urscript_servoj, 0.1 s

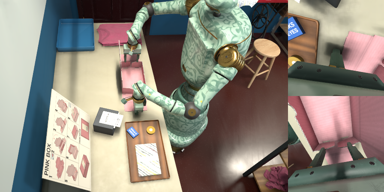R joints 69 39 -76 104 103 -110 15, 459 -173 72, 1 0 -100, 99 -12 1, 71. L joints 47 26 -45 87 84 -125 76, 507 206 13, 3 6 -100, -12 -99 -6, 0. Torso joints 325. Base. Camera 745 896 1123, -22 -57 -79, -97 24 10
servoj([1.2114, 0.6793, -1.3335, 1.8116, 1.7994, -1.9178, 0.2561]) # right
rq_move(91) # right
servoj([0.8128, 0.4498, -0.7939, 1.5245, 1.4725, -2.1848, 1.3206]) # left
rq_move(255) # left
set_torso([0.325])
set_base([0.000, 0.000, 0.0000])

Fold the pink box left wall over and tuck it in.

servoj([1.1894, 0.6740, -1.3355, 1.7916, 1.7767, -1.9009, 0.2351]) # right
rq_move(87) # right
servoj([0.8165, 0.4429, -0.7967, 1.5173, 1.4711, -2.1856, 1.3219]) # left
set_base([0.000, 0.000, 0.0001])
